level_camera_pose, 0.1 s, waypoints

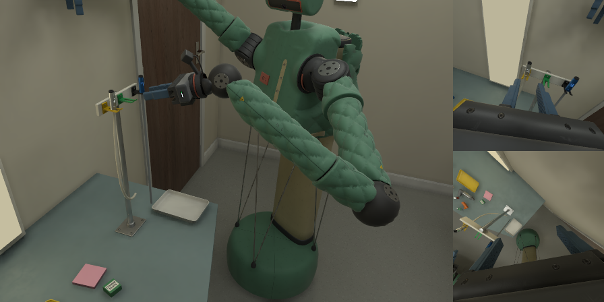R -475 176 1170, 0 100 0, -56 0 83, 110. L -190 341 885, -95 26 16, 16 0 99, 34. Camera 920, 2 50 86, 100 -4 0
R381544543500600500444500583110 L453585471405526516516500599034

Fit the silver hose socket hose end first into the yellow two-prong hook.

done
